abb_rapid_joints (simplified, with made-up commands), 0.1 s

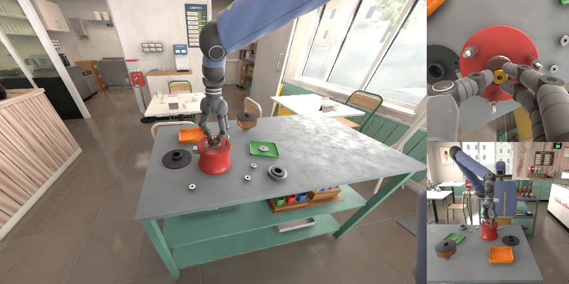R joints 144 20 -132 115 -52 38 -58, 667 -79 1004, 0 0 -100, -55 -83 0, 11, tips 0 -18 176, 15 16 179, -15 14 177. Torso joints 503. Camera 143 -14 1336, 82 -10 -57, -12 -99 0
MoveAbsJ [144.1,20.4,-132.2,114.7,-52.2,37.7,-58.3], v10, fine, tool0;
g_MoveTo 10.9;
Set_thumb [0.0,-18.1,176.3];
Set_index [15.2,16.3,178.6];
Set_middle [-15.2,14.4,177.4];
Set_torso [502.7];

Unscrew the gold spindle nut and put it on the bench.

MoveAbsJ [146.2,19.0,-135.0,115.3,-48.5,38.4,-81.5], v150, fine, tool0;
g_MoveTo 0.0;
Set_thumb [0.0,-5.1,170.9];
Set_index [15.2,5.1,175.0];
Set_middle [-15.2,6.0,174.3];
